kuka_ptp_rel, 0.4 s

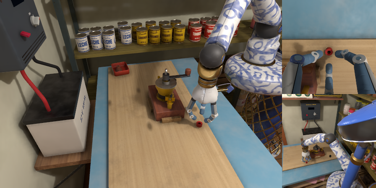R joints -27 44 13 86 -11 52 -15, 488 314 67, -1 0 -100, 51 86 0, 34, tips 0 -25 147, 22 13 146, -22 13 147. Torso joints 554. Base. Camera 771 828 593, -9 -80 -60, -99 14 -5

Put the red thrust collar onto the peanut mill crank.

PTP_REL {A1 -0.55, A2 1.09, A3 -0.42, A4 -0.14, A5 -0.70, A6 -0.91, A7 0.17}
GRIP(34.7)
